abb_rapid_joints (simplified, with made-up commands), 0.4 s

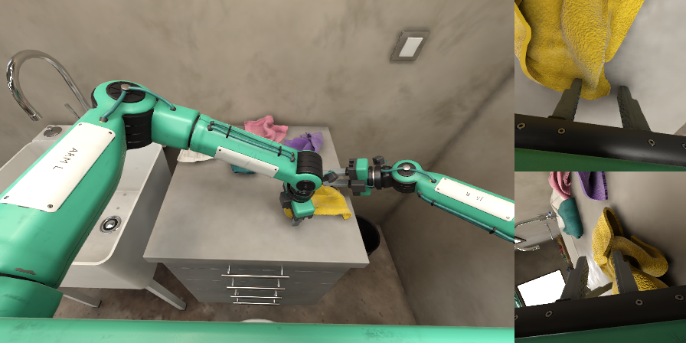R joints 48 64 -70 104 -49 31 -163, 576 -211 924, 31 85 -42, -15 -39 -91, 32. L joints 90 2 -110 98 83 -71 21, 470 -99 884, 7 2 -100, -97 -23 -7, 47. Torso joints 667. Base. Camera 133 -1 1455, 66 1 -75, 2 -100 0
T_ROB_R: MoveAbsJ [48.2,63.7,-69.6,104.0,-48.8,31.2,-162.7], v10, fine, tool0;
T_ROB_R: g_MoveTo 31.5;
T_ROB_L: MoveAbsJ [90.3,2.1,-110.3,98.0,83.2,-71.3,21.0], v10, fine, tool0;
T_ROB_L: g_MoveTo 46.8;
Set_torso [666.9];
Set_base [0.0,0.0,0.0];

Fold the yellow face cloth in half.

T_ROB_R: MoveAbsJ [48.2,63.7,-69.6,104.0,-48.8,31.2,-162.6], v10, fine, tool0;
T_ROB_L: MoveAbsJ [90.2,2.0,-110.4,97.7,83.2,-71.3,20.8], v10, fine, tool0;
T_ROB_L: g_MoveTo 33.8;
